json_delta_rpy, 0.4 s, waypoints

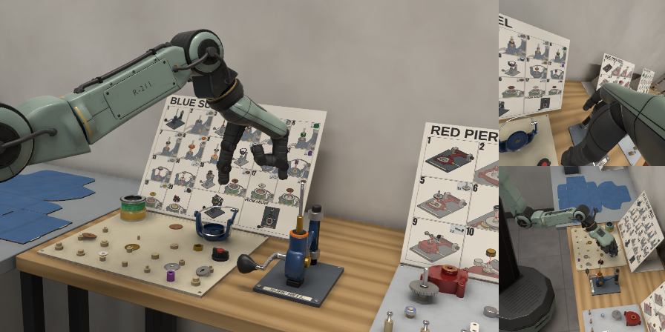R 651 275 172, 2 14 -99, 100 7 4, 66, tips 23 -1 149, 19 115 150, 8 52 89, -13 48 80. Base. Camera 360 -660 440, 28 93 -25, 96 -28 5

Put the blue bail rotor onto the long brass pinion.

{"arm": {"position": {"x": -26.4, "y": 63.6, "z": -33.2}, "rotation": {"roll": 2.6, "pitch": 0.9, "yaw": -24.3}, "grip": 0.60, "thumb": {"thumb_x": -3.4, "thumb_y": -2.5, "thumb_z": 0.0}, "index": {"index_x": 0.1, "index_y": 1.3, "index_z": 0.0}, "middle": {"middle_x": 0.0, "middle_y": 0.1, "middle_z": -0.3}, "ring": {"ring_x": 0.0, "ring_y": -0.1, "ring_z": -0.5}}, "base": {"forward": 0.1, "left": 0.0, "turn_left": 0.0}}
